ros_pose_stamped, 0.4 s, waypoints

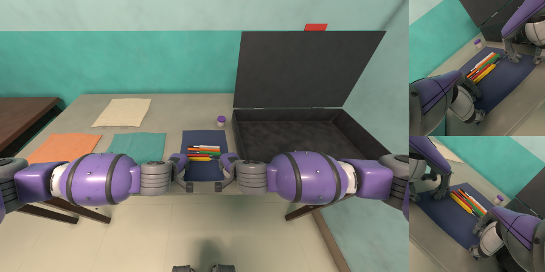R 408 -80 16, 3 1 -100, 98 18 3, 26, tips 14 26 125, 24 66 126, 6 67 125, -10 40 66. L 406 84 15, 2 0 -100, -99 17 -2, 28, tips 15 -25 124, 23 -69 125, 6 -67 125, -10 -40 66. Base. Head 0 49. Camera 160 0 519, 66 0 -75, 0 -100 0
right_pose: {position: {x: 0.4080, y: -0.0804, z: 0.0158}, orientation: {x: 0.642, y: 0.767, z: 0.011, w: 0.008}}
right_gripper: {position: 0.0256}
right_thumb: {thumb_x: 0.0145, thumb_y: 0.0261, thumb_z: 0.1246}
right_index: {index_x: 0.0237, index_y: 0.0662, index_z: 0.1258}
right_middle: {middle_x: 0.0063, middle_y: 0.0672, middle_z: 0.1254}
right_ring: {ring_x: -0.0098, ring_y: 0.0403, ring_z: 0.0659}
left_pose: {position: {x: 0.4059, y: 0.0840, z: 0.0151}, orientation: {x: -0.644, y: 0.765, z: -0.009, w: 0.007}}
left_gripper: {position: 0.0279}
left_thumb: {thumb_x: 0.0151, thumb_y: -0.0249, thumb_z: 0.1240}
left_index: {index_x: 0.0234, index_y: -0.0687, index_z: 0.1251}
left_middle: {middle_x: 0.0063, middle_y: -0.0669, middle_z: 0.1255}
left_ring: {ring_x: -0.0100, ring_y: -0.0405, ring_z: 0.0662}
base: {forward: 0.0000, left: 0.0000, turn_left: 0.000}
head: {pan: 0.001, tilt: 0.852}

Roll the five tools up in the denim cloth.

right_pose: {position: {x: 0.4125, y: -0.0813, z: 0.0137}, orientation: {x: 0.642, y: 0.766, z: 0.012, w: 0.009}}
right_gripper: {position: 0.0095}
right_thumb: {thumb_x: 0.0149, thumb_y: 0.0339, thumb_z: 0.1246}
right_index: {index_x: 0.0237, index_y: 0.0552, index_z: 0.1259}
right_middle: {middle_x: 0.0063, middle_y: 0.0589, middle_z: 0.1255}
right_ring: {ring_x: -0.0099, ring_y: 0.0402, ring_z: 0.0653}
left_pose: {position: {x: 0.4107, y: 0.0846, z: 0.0131}, orientation: {x: -0.644, y: 0.765, z: -0.009, w: 0.008}}
left_gripper: {position: 0.0166}
left_thumb: {thumb_x: 0.0149, thumb_y: -0.0293, thumb_z: 0.1240}
left_index: {index_x: 0.0234, index_y: -0.0622, index_z: 0.1251}
left_middle: {middle_x: 0.0063, middle_y: -0.0582, middle_z: 0.1249}
left_ring: {ring_x: -0.0100, ring_y: -0.0400, ring_z: 0.0666}
base: {forward: 0.0001, left: 0.0000, turn_left: 0.000}
